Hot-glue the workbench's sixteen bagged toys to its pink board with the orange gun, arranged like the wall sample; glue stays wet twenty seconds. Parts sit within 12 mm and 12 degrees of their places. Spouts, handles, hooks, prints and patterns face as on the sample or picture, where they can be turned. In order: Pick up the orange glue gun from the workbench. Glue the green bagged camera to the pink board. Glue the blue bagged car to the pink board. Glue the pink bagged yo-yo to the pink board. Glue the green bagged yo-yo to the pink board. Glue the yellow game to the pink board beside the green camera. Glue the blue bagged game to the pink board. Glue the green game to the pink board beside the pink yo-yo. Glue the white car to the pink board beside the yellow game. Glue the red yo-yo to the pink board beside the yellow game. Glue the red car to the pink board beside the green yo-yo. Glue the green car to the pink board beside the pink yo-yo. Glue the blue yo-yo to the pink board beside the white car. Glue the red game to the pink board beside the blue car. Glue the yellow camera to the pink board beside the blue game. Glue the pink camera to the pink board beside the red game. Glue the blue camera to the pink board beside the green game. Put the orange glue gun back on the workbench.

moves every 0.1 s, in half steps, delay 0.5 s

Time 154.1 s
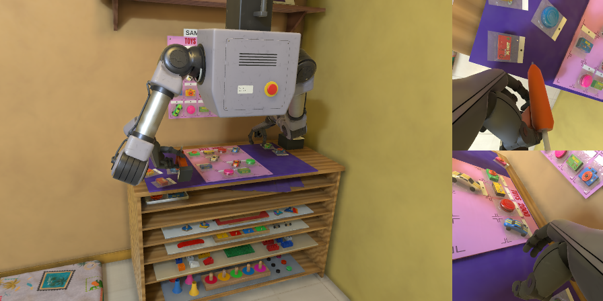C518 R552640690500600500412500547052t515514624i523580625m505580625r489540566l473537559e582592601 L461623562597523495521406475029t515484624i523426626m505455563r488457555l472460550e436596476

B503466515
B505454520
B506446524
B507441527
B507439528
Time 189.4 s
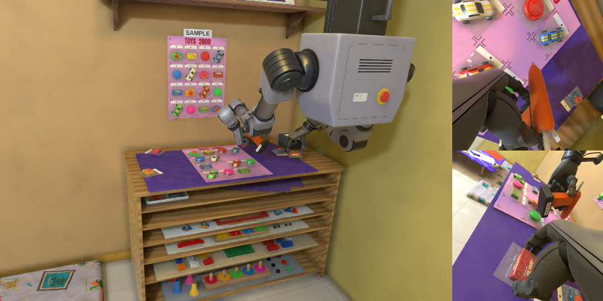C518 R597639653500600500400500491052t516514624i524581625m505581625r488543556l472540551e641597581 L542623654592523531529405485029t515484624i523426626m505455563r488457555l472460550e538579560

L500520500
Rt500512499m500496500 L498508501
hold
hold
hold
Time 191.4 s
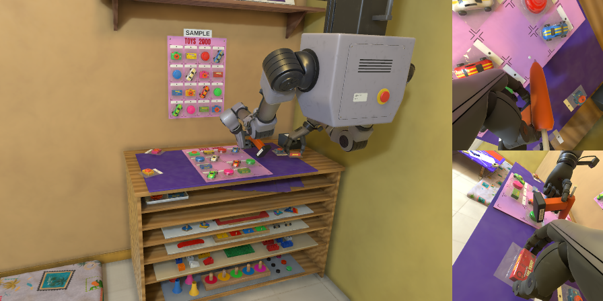C518 R597639653500600500400500491052t515515624i524581625m505581626r488543556l472540551e641597581 L545626653592524531529406485025t515481625i523428626m505455563r488457555l472460550e540581558

Lt503487498
Lt503488498i498515497
hold
L492500491
L481500476
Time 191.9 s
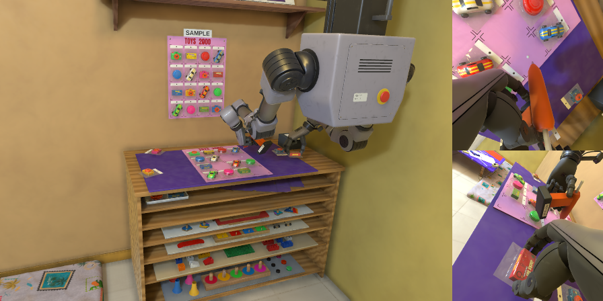C518 R597639653500600500400500491052t515514624i524581625m505581626r488543556l472540551e641597581 L545623653592523531529405485028t516483625i523426626m505455563r488457555l472460550e541581558

L463502450t503489499
L442504423
L432506406i498515497
L428506401
L428506401
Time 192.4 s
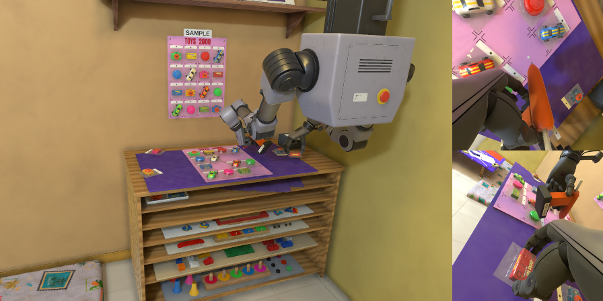C518 R597639653500600500400500491052t515515624i524581625m505581626r488543556l472540551e641597581 L543623651592524531529406485028t516483625i523425626m505455563r488457555l472460550e540583556

L430504407501502497500
L442508423
L462514448
L480516475
L494516494
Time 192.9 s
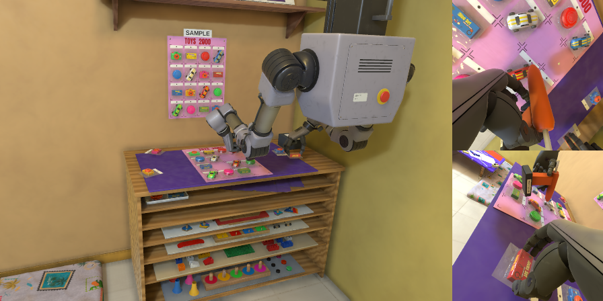C518 R597639653500600500400500491052t515515624i524581625m505581626r488543556l472540551e641597581 L526625627592524531530406485029t516484625i523426626m505455563r488457555l472460550e531597537

L500512500
L500506500
hold
hold
hold
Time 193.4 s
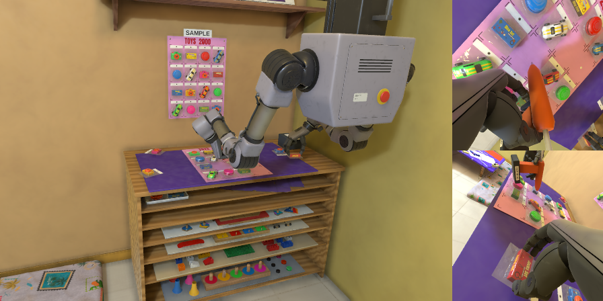C518 R597639653500600500400500491052t515515624i524581625m505581626r488543556l472540551e641597581 L517628615592523531528405485029t516484625i523426626m505455563r488457555l472460550e523600525

Lt503479496i498523494m500501501r500500501l500500501
Lt503468491i497533488
Lt504464489i497537485
Li497536485
Lt508468490
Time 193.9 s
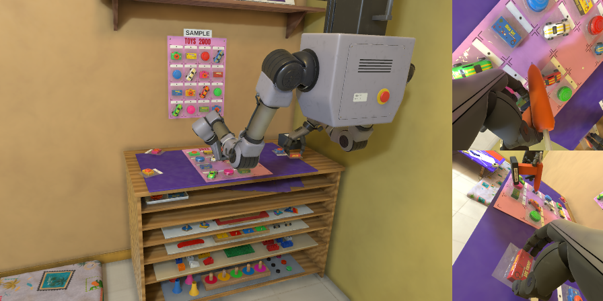C518 R597639653500600500400500491052t515515624i524581625m505581626r488543556l472540551e641597581 L517629615592523531528405485029t516484625i523426626m505455563r488457555l472460550e523600525

Lm500499499
L500498500t508471492i497531488r500500499l500500499
L500488500t508477494i498526491
L500478500t507481496i498522493
L498470501t506484497i498520495
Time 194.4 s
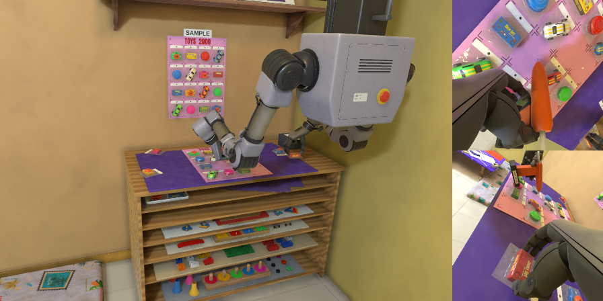C518 R597639653500600500400500491052t515515624i524581625m505581626r488543556l472540551e641597581 L517629615592523531528405485022t512479624i523429625m505456563r488457556l472460551e523600525

L498470501t504485497i498518495
L498482501t503486498i498517496
Lt503486498i498517496
L500498500t503486498i498516496
Lt504486498i498515496
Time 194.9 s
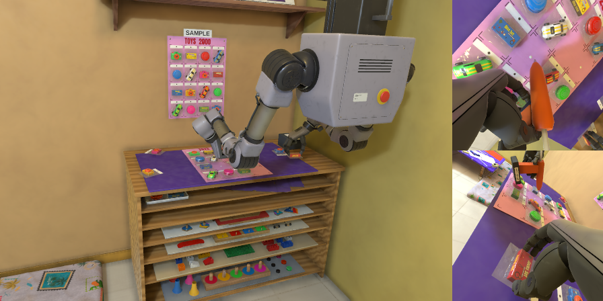C518 R597639653500600500400500491052t515515624i524581625m505581626r488543556l472540551e641597581 L517625615592523531529405485025t515481625i523428626m505455563r488457555l472460550e523600525

B501500501
Lt504487498 B508502510
Li498515497 B521506526
B534510543
Lt503488498 B545514557
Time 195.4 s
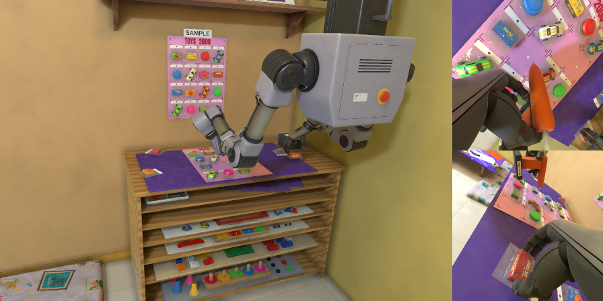C518 R597639653500600500400500491052t515515624i524581625m505581626r488543556l472540551e641597581 L517623615592523531529405485028t515483625i523426626m505455563r488457555l472460550e523600525

B551515563
B550515563
B544513556
B533510542
B520506525
